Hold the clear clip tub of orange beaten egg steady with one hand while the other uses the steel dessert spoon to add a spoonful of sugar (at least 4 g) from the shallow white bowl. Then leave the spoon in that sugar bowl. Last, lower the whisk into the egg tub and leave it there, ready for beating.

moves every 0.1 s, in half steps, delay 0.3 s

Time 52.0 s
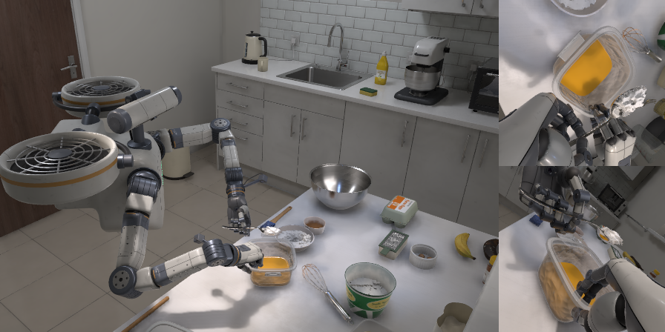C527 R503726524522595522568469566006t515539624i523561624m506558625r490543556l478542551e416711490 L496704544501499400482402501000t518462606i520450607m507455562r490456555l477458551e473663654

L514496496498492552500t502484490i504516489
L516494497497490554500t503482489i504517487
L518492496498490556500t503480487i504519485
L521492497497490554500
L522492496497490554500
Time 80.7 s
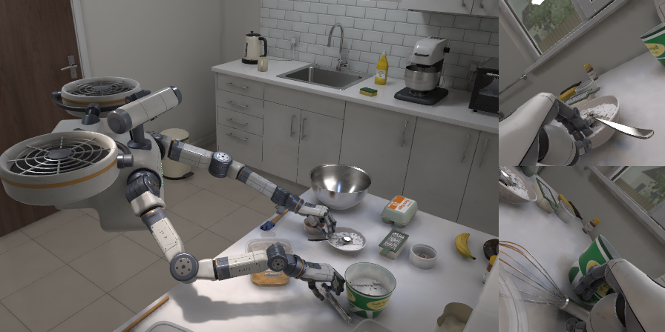C527 R562736507538592489591465521034t515522624i523571625m506571625r490540566l479539559e455707501 L573734583547583470419554522000t515458624i524446625m506444625r489457556l478459551e473688631

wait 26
R500502500t500504500i500497500m501496500 Lt503488495i499505498m500508495
R502504499 Lt501496499i500501500m500503499
R503508501t500504500i500497500 Lt500501500i500499500m500499500
R504508500t500504500i500497500m500496500 Lt500503500i500497500m499497500
R504510498i500497500 L500496500t500506500i500494500m500495500r500500501
R504510498t500503500i500497500m500496500 L498492501t500520499i500482500m500482500r500502503l501502503
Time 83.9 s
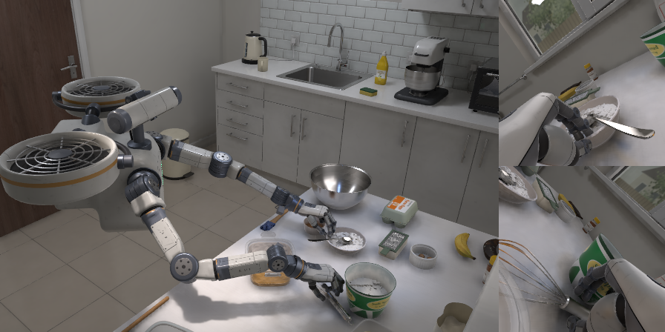C527 R562736507538592489591465521028t515526624i523569625m507568625r490540566l479539559e456707501 L573734583547583470419554522000t515459624i524445625m506443625r489457556l478459551e473688631

R504510498t500503500i500497500m500496500 L491482504t500524500i500480500m500481500r500502506l501502505
R504508498t500503500i500497500m500496500 L485468509t500518500i500484500m500486500r500501504
Rt500499500i500497500m500501500 L474448514501498502500
Ri500497500 L461436520504496505500r500500502l500500502
R497500499i500497500 L446434527505492506500
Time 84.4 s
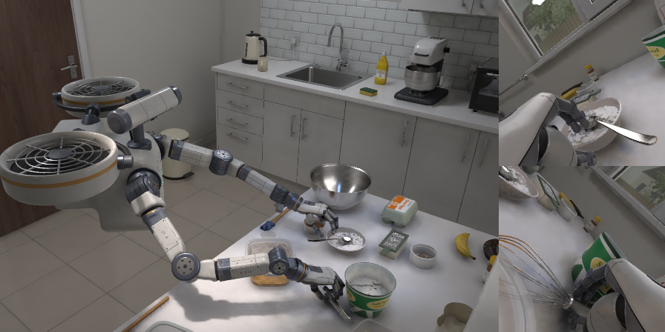C527 R563739507538592489591465521019t515530624i523564625m507563625r490540566l479539559e456707502 L572731584547583470419554522040t515480624i524426625m506425625r490459560l479461555e474687635

R497494499i500497500 L435436537509490509500r500500502l500500502
R495480498500502500500t500506499i500499500m499498500r500500499 L431444552510488511500r500500502
R490468498500504500500t502518495i499494498m499492497r500500497l500501498 L432458567510488513500r500500502l500500502
R486454498500506500500t503529489i498489495m499487494l500500497 L432468578510488513500r500500502e466456573
R486444498500506500500t503526489i498488495m500487494r500500497l501500497e494494492 L435474583510488511500l501500501e458458570
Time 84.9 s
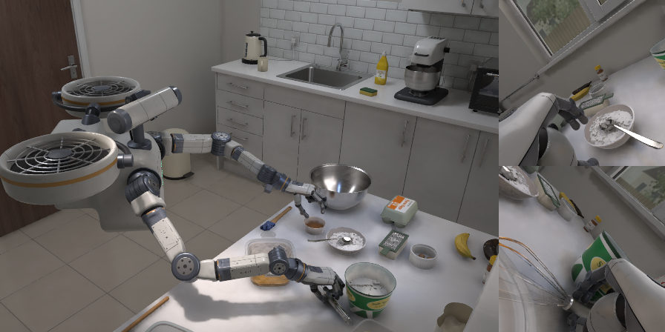C527 R563738507538592489591465521019t515528624i523560625m507564625r490540566l479539559e456707502 L559714592545586477415549519048t514485624i524422625m506422625r490459563l478461558e472677657

R486440498500506500500t498491504i501502502m501502503r500500502l500500502e497488488 L440478581510488511500e457464564
R491464500t499489506m501504505 L464488550
Rt499492505i501500502m500502504 L488498517503498505500
R502502499t500500502i501497501m500497501
Rt500504500i500496500m500495500
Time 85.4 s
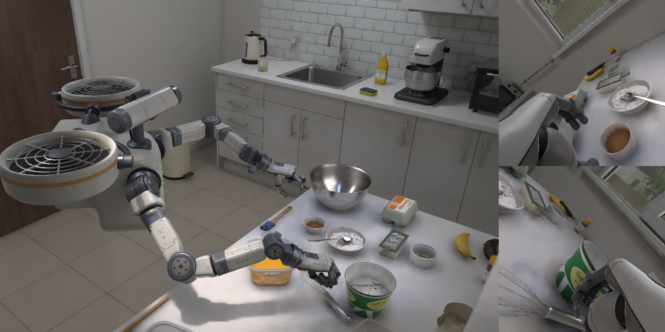C527 R559725506537592487592465516000t516544621i523556624m506555623r490540564l479539558e455705499 L542706613540591490410541513048t514485624i524422625m506422625r490459566l479461559e462666676

Rt500505500i500494500m500495500
Rt501510497i499495498m499496498r500500499 L500500500
Rt501511495i499495497m499496497l500500499
R499502498503498501500t501501498i500505500m500503499
R499504498504494503500t500487501i501512501m501513501r500500501l501500500
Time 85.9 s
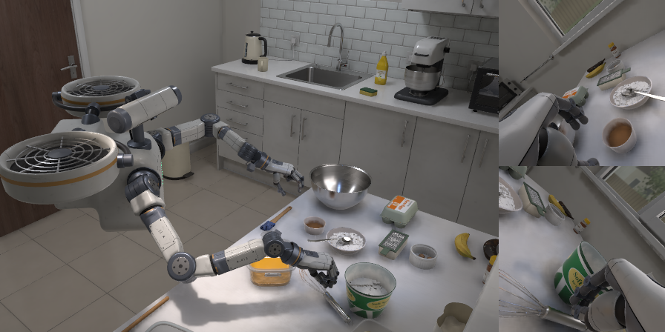C527 R559725506537592487592465516000t515542625i524552626m507552626r490540566l479539559e455704498 L541706613538592490409539513048t515485624i524422625m506422625r490459566l479461559e461665678

R500506496506490504500t500479502i500518501m500515501
R500510496509486505500i500514500m500514501l500500501
R501512493511484504500t500490500
R501514493511484504500
R504518494511486506500
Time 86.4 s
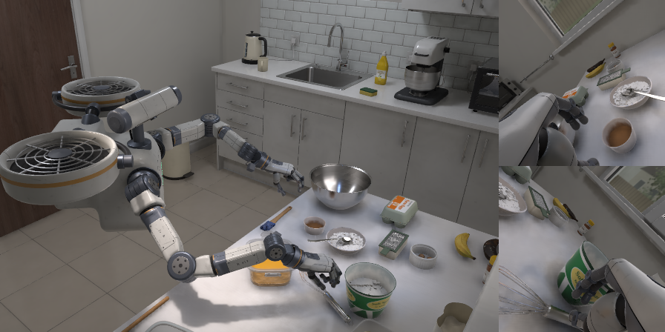C527 R559726505536593493592466520021t515529625i524566626m506565625r490540566l479539559e455704498 L541706613538592490409539513048t515485624i524422625m506422625r490459566l479461559e461665678

R505522497511488504500
R506524499508490503500
R506526499505494502500
R507526501
R507524501
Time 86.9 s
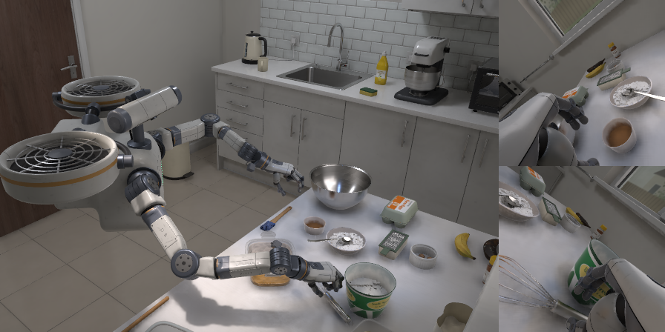C527 R560731505532594507590467529032t515524624i524571626m506570626r490540566l478539559e457702498 L541706613538592490409539513048t515485624i524422625m506422625r490459566l479461559e461665678

R507518501
R505510502
hold
R500502500
hold
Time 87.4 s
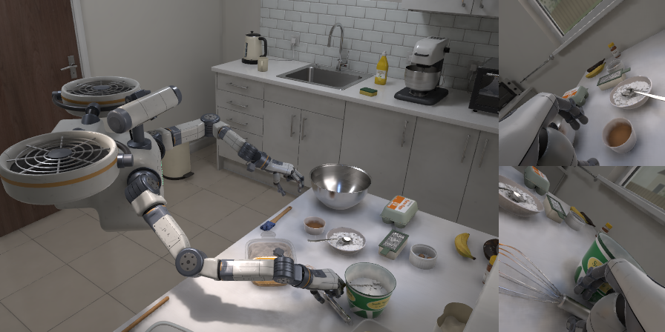C527 R562737505531595509590468530032t515524624i524571626m506570626r490540566l478539559e460703502 L541706613538592490409539513048t515485624i524422625m506422625r490459566l479461559e461665678

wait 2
R500504500
R503508501
R503510501
R503508501
R503508501
R502508499
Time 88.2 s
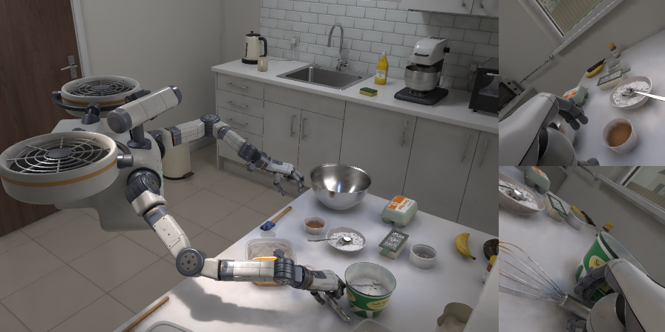C527 R562738505531595509590468530032t515524624i524571626m506570626r490540566l478539559e461703502 L541706613538592490409539513048t515485624i524422625m506422625r490459566l479461559e461665678

R500510500
R500500500
hold
hold
hold
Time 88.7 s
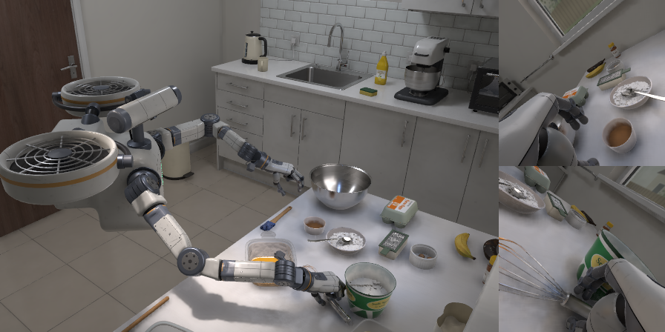C527 R563739505532594509590467529032t516524624i524571626m506570626r490540566l478539559e461703503 L541706613538592490409539513048t515485624i524422625m506422625r490459566l479461559e461665678

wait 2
Rt500505500i500494500m500495500
hold
Rt500505500i500494500m500494500
Rt500504500i500494500m500494500
Rt500504500i500494500m500494500
Rt500501500i500494499m500499499
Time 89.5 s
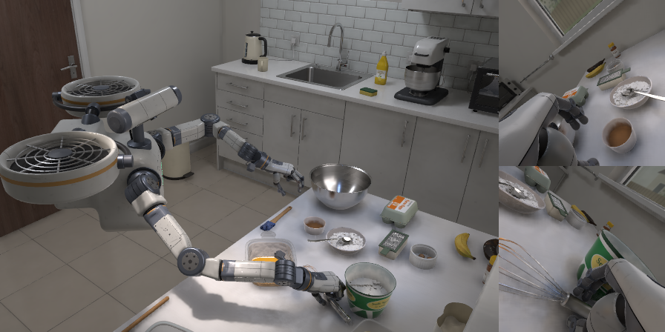C527 R563739505531595509590468530025t515527624i524566626m506567626r490540566l478539559e461703503 L541706613538592490409539513048t515485624i524422625m506422625r490459566l479461559e461665678

Rt500499500i500495500m500500499
Rt500510497i499495498m500494497r500500499l501500499
Rt502523492i498490496m499488495r500500497l501500497
Rt504533487i497486494m499484494
Rt504531487m499485494r500500497l501500497
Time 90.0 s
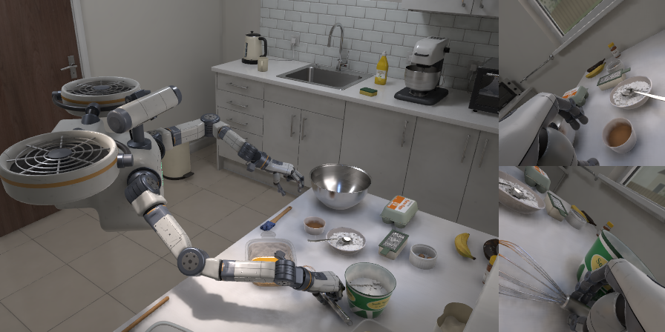C527 R563739505531595509590468530018t515528625i525560626m506563625r490540566l478539559e461703503 L541706613538592490409539513048t515485624i524422625m506422625r490459566l479461559e461665678

R500502500r500500497l500500498
Rl500500498
Rm499485493r500500497l500500498
R500502500
Ri497485494r500500497l500501498
